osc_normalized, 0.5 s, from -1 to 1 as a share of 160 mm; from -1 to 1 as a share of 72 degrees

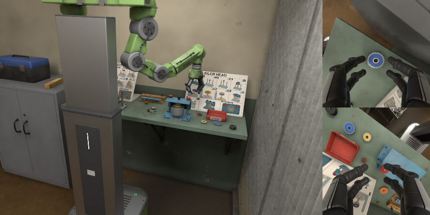R 374 -445 186, 1 0 -100, -55 83 0, 35, tips 18 -26 147, 18 26 147, -18 25 146, -18 -26 147. L 378 451 47, 0 0 -100, 87 50 0, 50, tips 18 33 146, 18 -33 146, -18 -32 146, -18 33 146. Base. Camera -1030 -613 626, 89 25 -37, 28 -96 4

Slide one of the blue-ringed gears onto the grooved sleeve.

[-0.283, -0.457, -0.430, 0.001, 0.001, -0.152, 0.44, 0.000, 0.000, 0.000, 0.000, 0.000, 0.000, 0.000, 0.000, 0.000, 0.000, 0.000, 0.000, 0.001, -0.002, 0.001, 0.000, 0.000, 0.000, 0.21, 0.000, 0.000, 0.000, 0.000, 0.000, 0.000, 0.000, 0.000, 0.000, 0.000, 0.000, 0.000, 0.000, 0.000, 0.000]
